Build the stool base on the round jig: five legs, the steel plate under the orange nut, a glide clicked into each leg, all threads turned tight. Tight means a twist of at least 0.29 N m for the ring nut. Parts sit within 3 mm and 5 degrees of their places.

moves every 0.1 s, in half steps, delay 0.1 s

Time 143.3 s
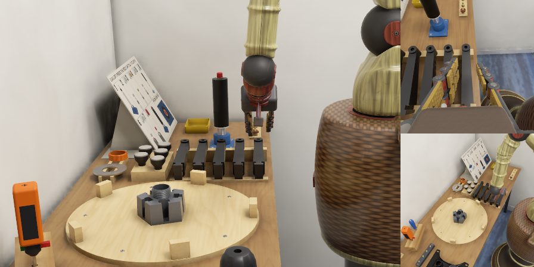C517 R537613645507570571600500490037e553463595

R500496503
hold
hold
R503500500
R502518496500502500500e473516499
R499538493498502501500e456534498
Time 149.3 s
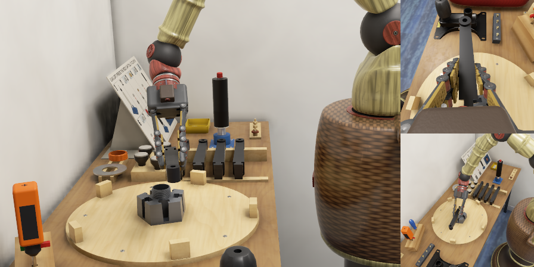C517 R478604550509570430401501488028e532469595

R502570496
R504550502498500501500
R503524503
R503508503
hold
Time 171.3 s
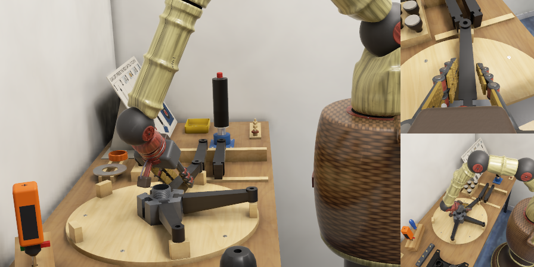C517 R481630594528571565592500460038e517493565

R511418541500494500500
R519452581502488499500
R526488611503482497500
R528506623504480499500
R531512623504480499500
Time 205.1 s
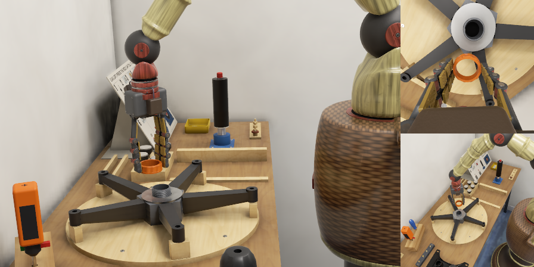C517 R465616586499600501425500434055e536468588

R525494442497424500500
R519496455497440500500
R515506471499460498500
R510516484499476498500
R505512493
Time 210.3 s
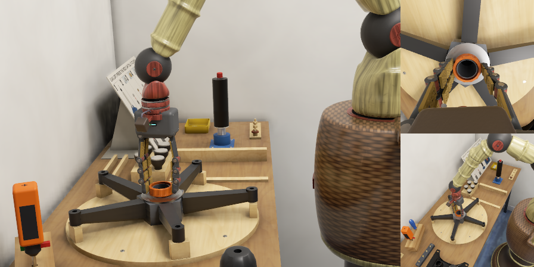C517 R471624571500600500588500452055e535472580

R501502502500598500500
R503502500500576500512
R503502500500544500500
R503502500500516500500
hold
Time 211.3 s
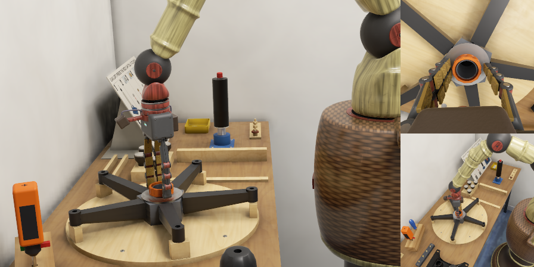C517 R471625571500600500538500407067e534472580

hold
R503494500500472500500
R503492500500440500500
R503492500500412500500
R504496502500392500500
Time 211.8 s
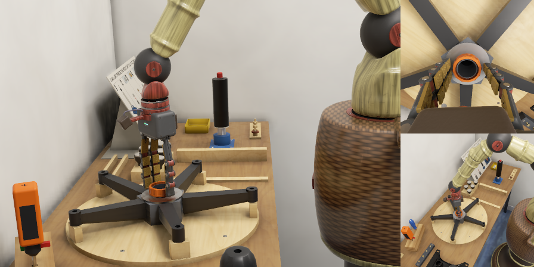C517 R471624571500600500563500423067e535472580

R503498503500384500500
R503498503500382500500
R501496502500382500500
R504496502500384500500
R504496502500384500500
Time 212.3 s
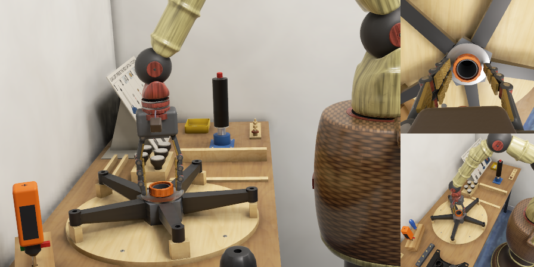C517 R471624571500600500598500520067e535472580

R503496503499382498500
R500496503499382498500
R501496502500384500500
R503498500500384500500
R503496500500384500500
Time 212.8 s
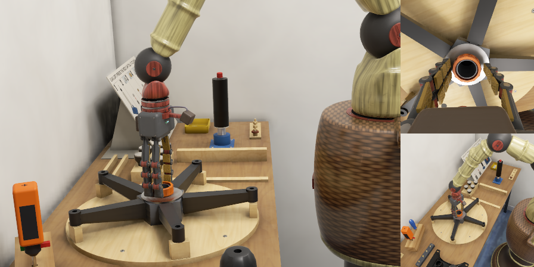C517 R471624571500600500527500596067e535472580

R501496502500382500500
R501496502500382500500
R501498502500384500500
R501498502500384500500
R501496502500382500500
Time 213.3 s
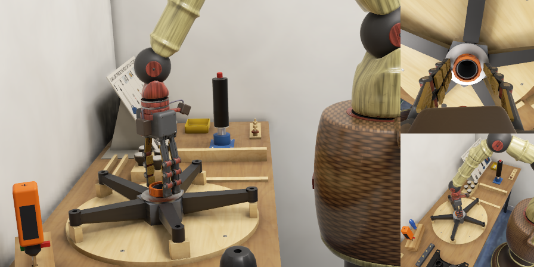C517 R471624571500600500420500560067e535472580

R503496500500382500500
R503496500500384500500
R503496500500384500500
R501496502500382500500
R501496502500382500500
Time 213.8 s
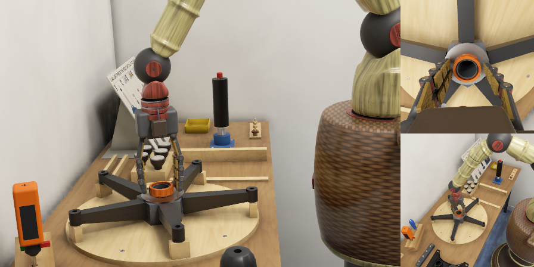C517 R471624571500600500410500456067e535472580

R503498500500384500500
R503496500500388500500
R504496502500402500500
R501496502500424500500
R501498502500458500500
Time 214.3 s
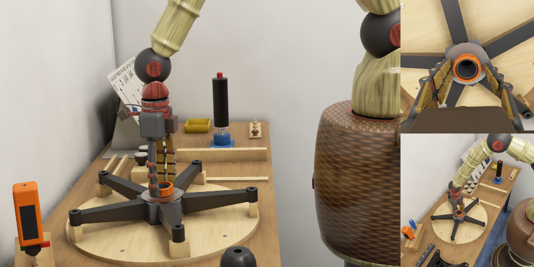C517 R471624571500600501477501403067e535472580

hold
R504496502
hold
hold
hold
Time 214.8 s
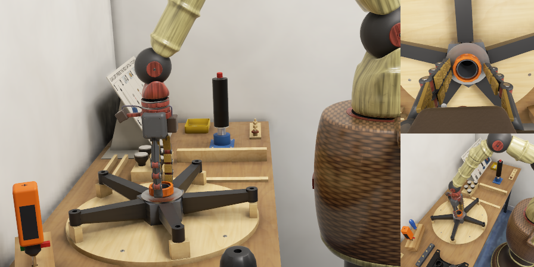C517 R471624571500600501489501401067e535472580

R501496502500504500478
R501496502500508500500
hold
hold
hold
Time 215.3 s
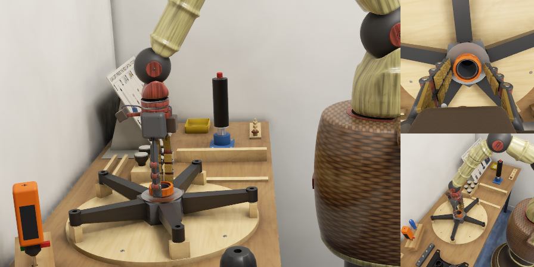C517 R471624571500600501485501401067e535472580

hold
hold
R503498500498504501500
R503498500498530501500
R503498500500558500500
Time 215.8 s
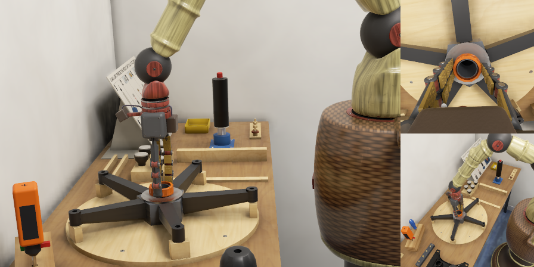C517 R471624571500600501476500403056e535472580

R503498500500586500500
R503498500498606501500
R503498500498616501500
R503498500498616501500
R502498499498616501500
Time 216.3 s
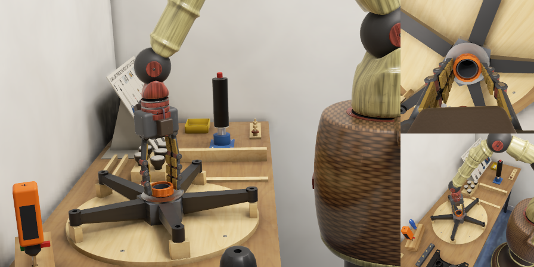C517 R471624571500600500412501453055e535472580

R502498499498616501500
R502498499500616503500
R502498499500616503500
R502498499500618503500
R502498499500618503500
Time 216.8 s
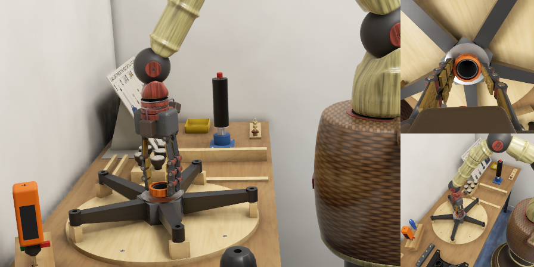C517 R471624571501600500417501556055e535472580

R502498499500616503500
R500498497501616502500
R500498497501616502500
R499498498503616503500
R500498500503616503500
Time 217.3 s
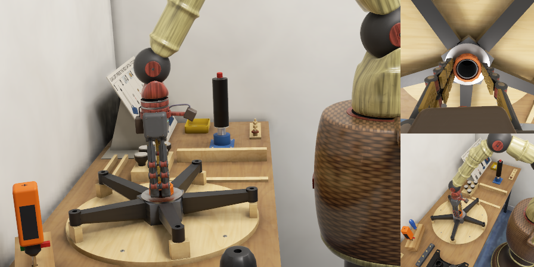C517 R471624571501600499522501598055e535472580

R500498500501618502500
R500498500503618500500
R500498500503616500500
R500498500503616500500
R500496500503616500500
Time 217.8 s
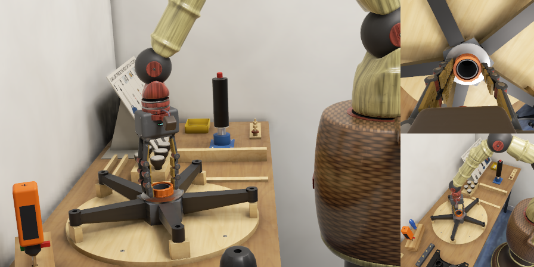C517 R471624571500600499593500536055e535472580

R500496500502616499500
R500496500500616500500
R501496502500616500500
R501496502500614500500
R501496502500598500500
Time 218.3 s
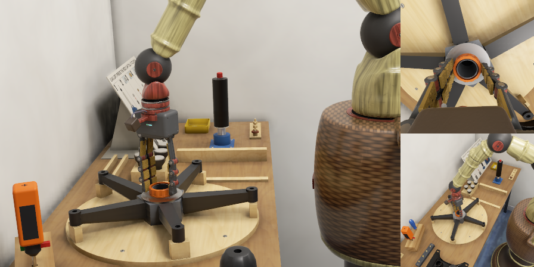C517 R471624571500600500568500427055e535472580

R501496502500574500512
R501496502500542500500
hold
R503496500500502500500
hold
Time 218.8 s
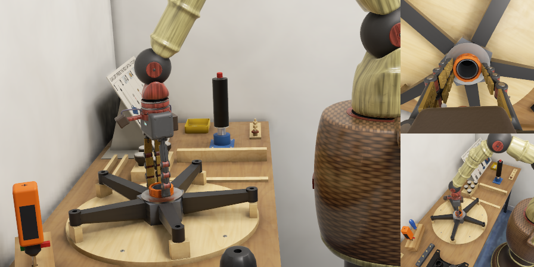C517 R471624571500600500538500408061e535472580

hold
hold
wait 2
R501498502500472500500
R501498502500438500500
R501496502500410500500
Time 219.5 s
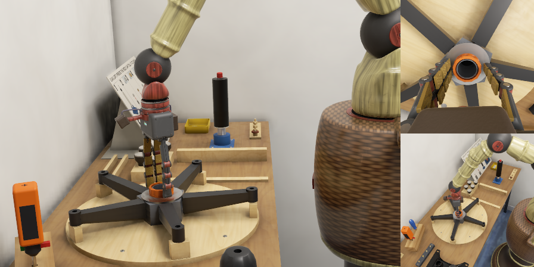C517 R471625571500600500546500411067e535472580

R503496500500394500500
R503496500499386498500
R501496502499382498500
R501496502500382500500
R504496502500382500500
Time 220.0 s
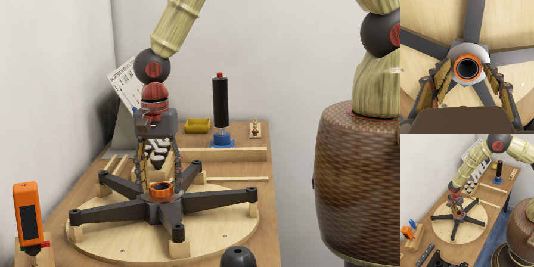C517 R471624571500600500600500499067e535472580

R503496500500384500500
R501496502500384500500
R501498502500382500500
R503498500500382500500
R504496502500384500500
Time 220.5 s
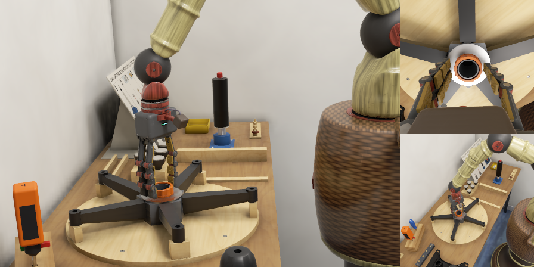C517 R471625571500600500546500589067e535472580

R504496502500384500500
R501496502500382500500
R501496502500382500500
R501496502500384500500
R504498502502384499500
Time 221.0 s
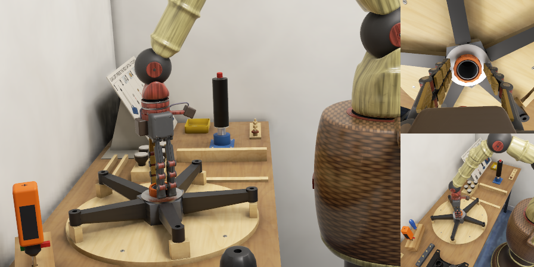C517 R471624571500600500452500588067e535472580

R504498502502382499500
R503496500500382500500
R501496502500384500500
R503496503500384500500
R501496502500382500500
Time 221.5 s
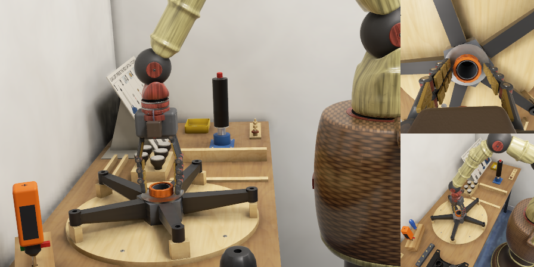C517 R471625571500600500400500497067e535472580

R501496502500382500500
R503496500500384500500
R504496502500388500500
R501496502500402500500
R501496502499424498500
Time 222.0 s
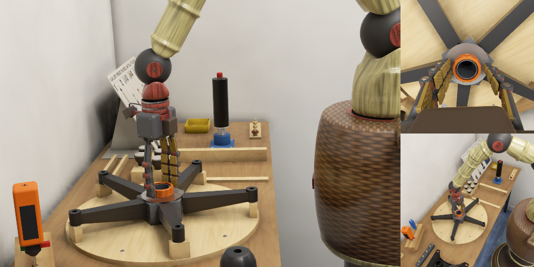C517 R471624571500600500464500407067e535472580

R501498502500458500500
R503498500500486500500
hold
hold
R503496503500506500478
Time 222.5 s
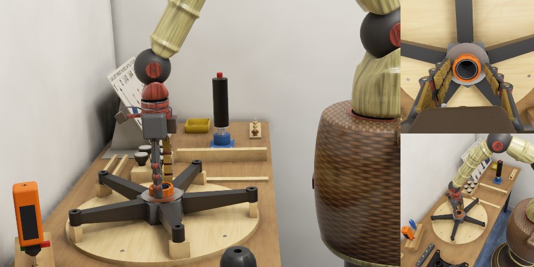C517 R471625571500600500491500400067e535472580

R503496503500508500500
R501496502498506501500
hold
hold
hold
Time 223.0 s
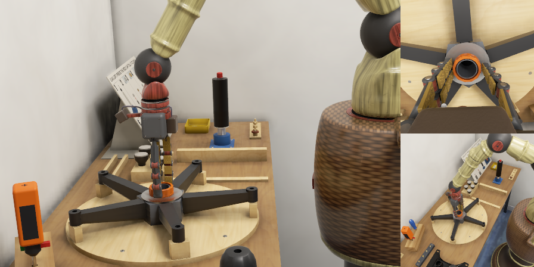C517 R471625571500600500486500401057e535472580

hold
R503496500500506500500
R503496500500530500500
R503496500500558500500
R503498500500586500500
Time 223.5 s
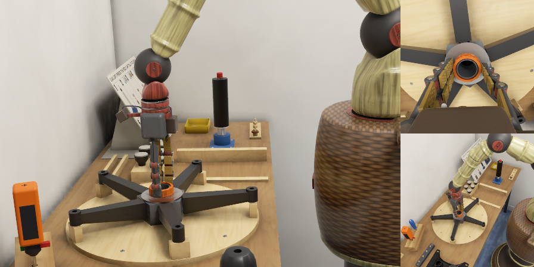C517 R471624571500600500472500404055e535472580

R503498500500606500500
R503498500500616500500
R503498500500618500500
R503496500500618500500
R503496500500618500500
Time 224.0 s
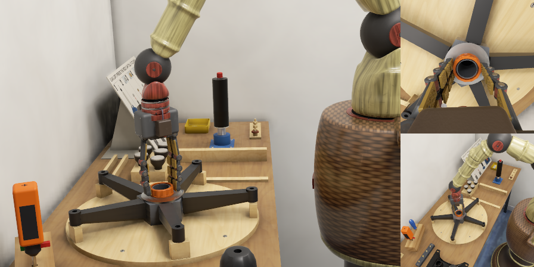C517 R471625571500600500404500473055e535472580

R503496500500618500500
R503496500500616500500
R503496500500616500500
R501496502501618502500
R501496502501618502500
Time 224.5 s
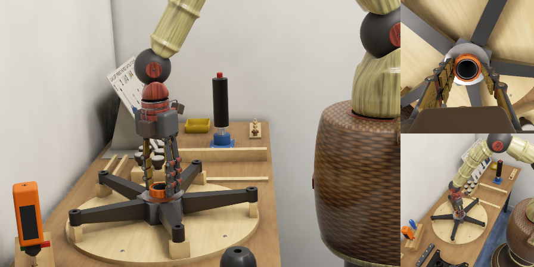C517 R471625571500600500424500564055e535472580

R501496502501616502500
R501496502501616502500
R501496502501618502500
R501496502501618502500
R501496502501616502500
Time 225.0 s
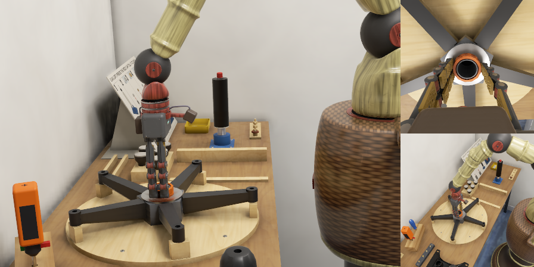C517 R471625571501600499533500594055e535473580

R501496502501616502500
R501496502501616502500
R501496502503616500500
R501496502503616500500
R501496502500618500500
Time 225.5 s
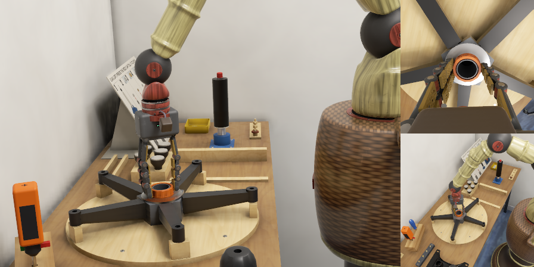C517 R471625571500600500597500525055e535473580

R501496502500618500500
R503496503500616500500
R503496503500614500500
R504496502500598500500
R504496502500576500512
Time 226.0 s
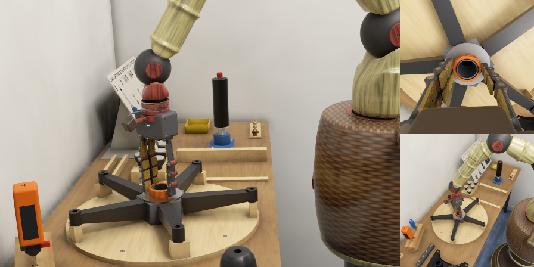C517 R471625571500600500567500426055e535473580

R504496502500542500500
R504496502500514500500
hold
hold
hold
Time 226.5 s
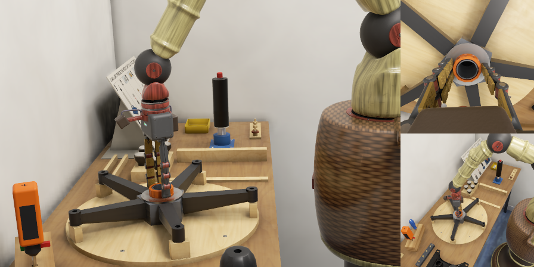C517 R471625571500600500537500407061e535473580

hold
hold
R501496502500474500500
R503496500500444500500
R503496500500418500500
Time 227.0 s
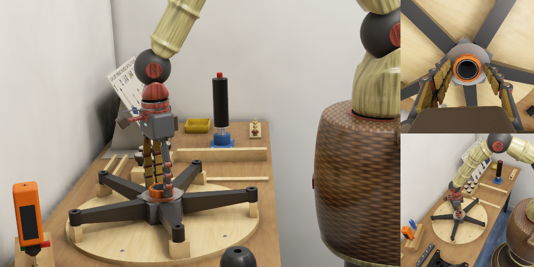C517 R471625571500600500549500413067e535473580

R504496502500402500500
R503496503500394500500
R503498503500392500500
R501498502500392500500
R501496502500394500500
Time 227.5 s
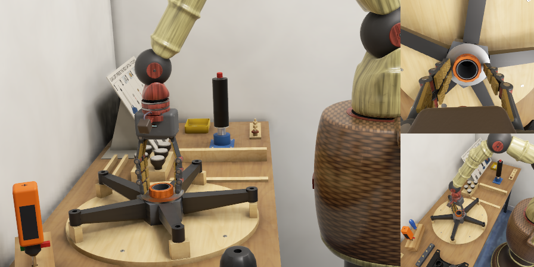C517 R471625571500600500599500488067e535473580

R501496502500394500500
R503496503500392500500
R504496502500392500500
R501496502499394498500
R501496502499394498500
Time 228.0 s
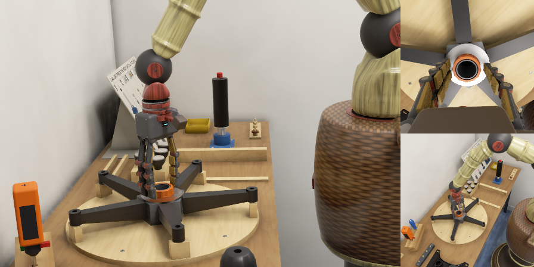C517 R471625571500600500563500577067e535472580

R501496502500392500500
R503498500500392500500
R503496500500394500500
R501496502500394500500
R501496502500396500500
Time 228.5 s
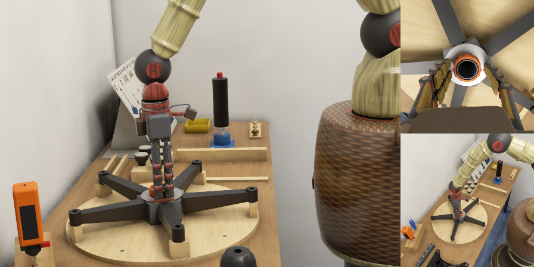C517 R471625571500600500469500595067e535473580

R501498502500410500500
R501496502500430500500
R503496500500462500500
R503496500500488500500
hold
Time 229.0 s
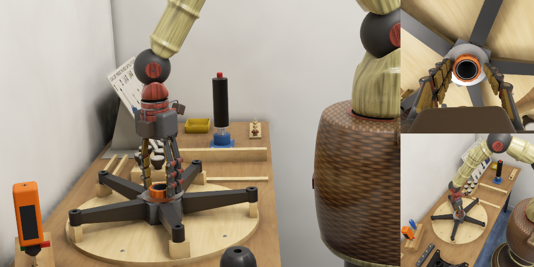C517 R471625571500600500419500559068e535473580

hold
R503498503498504501478
R503498503498508501500
R503496500
hold
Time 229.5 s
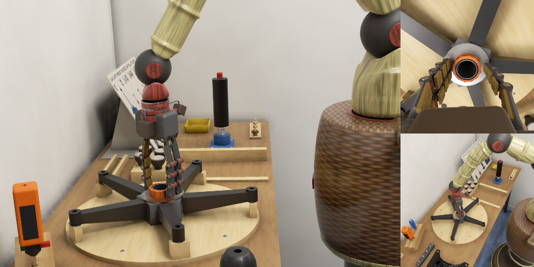C517 R471625571500600500421500562068e535473580

hold
hold
hold
R503496503500506500500
R503496503500530500500
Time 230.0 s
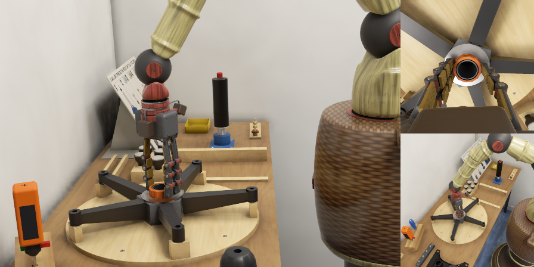C517 R471625571500600500422500562056e535473580

R503496503500558500500
R503496503500586500500
R503496503500606500500
R504496502500614500500
R504496502500614500500
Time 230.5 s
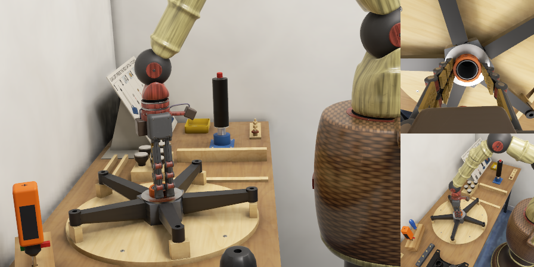C517 R471625571500600500481500598055e535473580

R504496502500614500500
R504496502500612500500
R503496500500596500500
R503496500500574500500
R503496500500542500500
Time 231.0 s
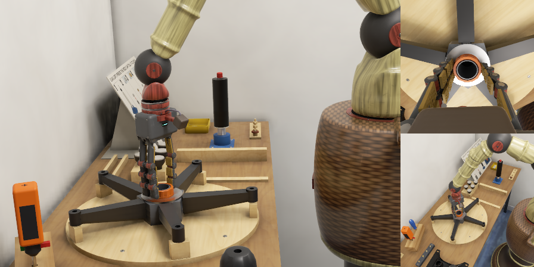C517 R471625571500600500570500571055e535473580

hold
hold
R503496500500508500500
hold
hold
R503496500500508500512
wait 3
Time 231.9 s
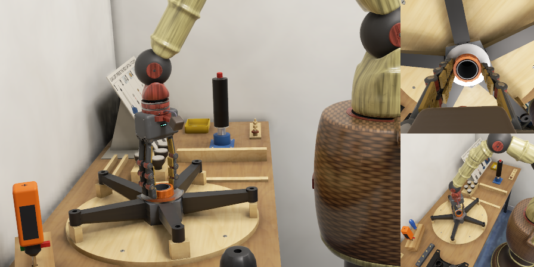C517 R471625571500600500577500564055e535473580

hold
hold
R503494503
R503472503
R502450509500496503484
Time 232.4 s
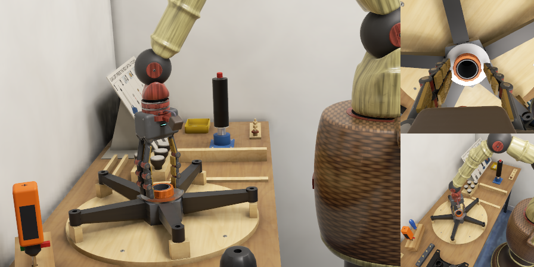C517 R471623571500600500579500562067e536471580

R500438531499480508500
R501446560500462513500
R497470586504448515500
R494496602507438515500
R494510607511432517500
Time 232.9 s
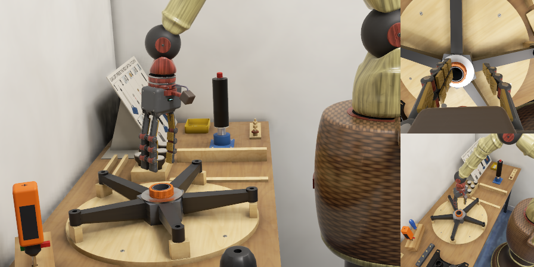C517 R471613586490600500556506583060e544464587

R492508609514436520500
R495508612517456530500
R493506616518480543500
R493508619518502555500
R491506620516518562500
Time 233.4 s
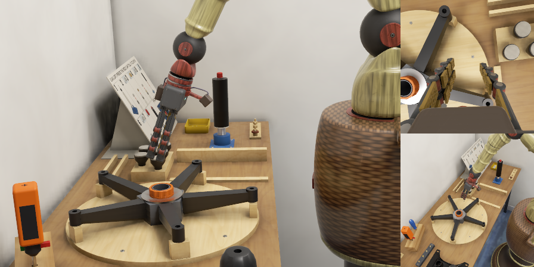C517 R468617619457590509521500598051e550465602

R493506613515520561500
R494506602517520554500
R498512569514514538500
R500518540508508522500
R499512517503504510500
